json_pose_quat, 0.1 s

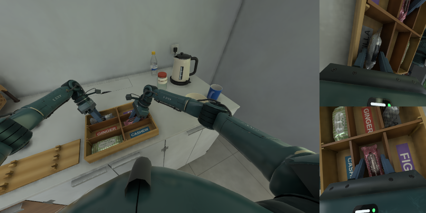R 513 91 949, -18 57 -80, 95 30 0, 45. L 540 268 960, -31 -41 -85, -85 -27 44, 36. Base. Head -8 44. Camera 111 -12 1433, 71 -10 -69, -14 -99 0
{"right": {"position": [0.513, 0.091, 0.949], "rotation": [0.256, -0.562, -0.764, -0.188], "gripper": 0.045}, "left": {"position": [0.540, 0.268, 0.960], "rotation": [0.269, 0.797, -0.540, -0.013], "gripper": 0.036}, "base": [0.000, 0.000, 0.000], "head": [-0.140, 0.767]}

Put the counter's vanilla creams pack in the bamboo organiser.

{"right": {"gripper": 0.051}, "left": {"position": [0.540, 0.269, 0.960], "gripper": 0.043}}
